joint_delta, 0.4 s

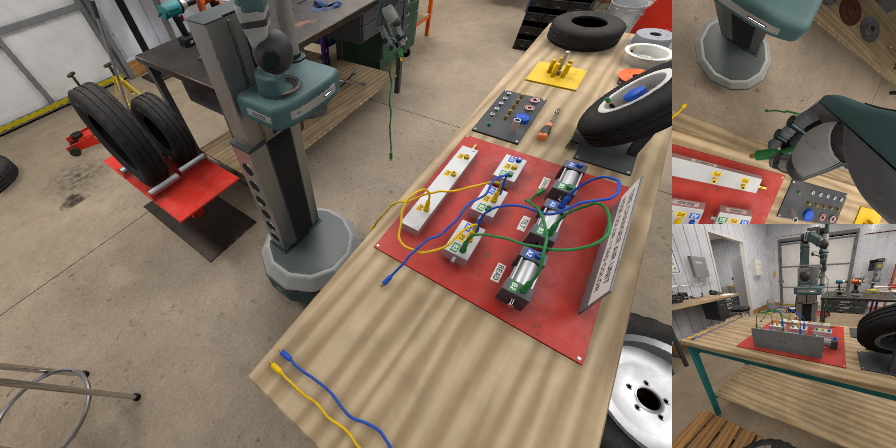R joints -41 -10 124 58 -122, 351 205 1220, 66 -10 -74, -69 30 -66, 0, tips 14 41 123, 26 58 127, 7 48 124. Torso joints 738. Base. Camera 806 -578 1570, -45 44 -78, 77 63 -8

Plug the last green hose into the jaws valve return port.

R496499502497503500t504524489i495484494m498492496
